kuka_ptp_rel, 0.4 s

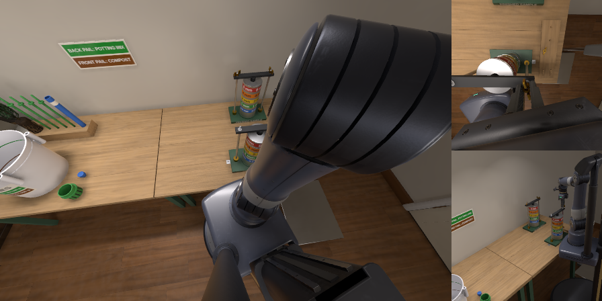R joints 47 3 104 0 73 -50, 265 -223 1116, 0 0 -100, 4 -100 0, 16. Torso joints 547. Base. Head -23 61. Camera 1 128 1555, 45 -19 -87, -38 -92 0

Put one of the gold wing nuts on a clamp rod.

PTP_REL {A1 0.16, A2 0.41, A3 0.60, A4 0.00, A5 -1.01, A6 -0.16}
GRIP(8.8)
